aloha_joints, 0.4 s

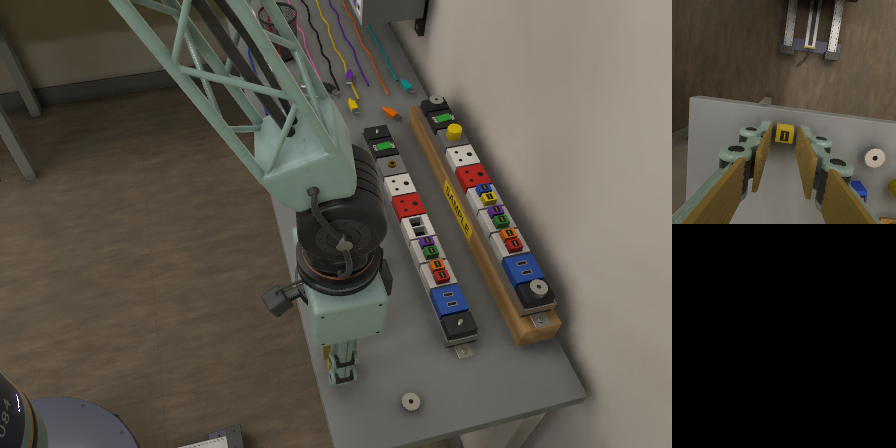R joints 9 32 124 0 24 -9, 635 -99 40, 1 0 -100, 1 100 0, 30. Torso joints 28. Base. Camera 532 -459 817, 16 60 -78, 97 -25 1
[0.161, 0.550, 2.172, -0.005, 0.411, -0.148, 0.17, 0.028, 0.000, 0.000, 0.000]

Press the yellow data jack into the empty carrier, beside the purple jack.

[0.161, 0.551, 2.172, -0.004, 0.412, -0.149, 0.06, 0.028, 0.000, 0.000, 0.000]
